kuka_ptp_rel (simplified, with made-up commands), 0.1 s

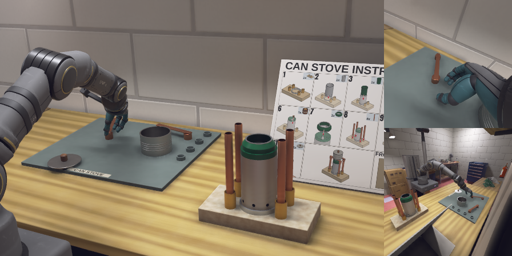R joints 3 56 17 64 11 23 4, 678 158 55, -3 44 -90, 100 -2 -4, 33, tips 13 17 104, 18 62 105, 4 62 105. Torso joints 524. Base. Camera -420 -670 573, 83 43 -36, 44 -90 -5

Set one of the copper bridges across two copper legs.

PTP_REL {A1 -4.79, A2 -0.65, A3 -5.96, A4 -0.17, A5 -0.99, A6 0.98, A7 7.56}
GRIP(40.3)
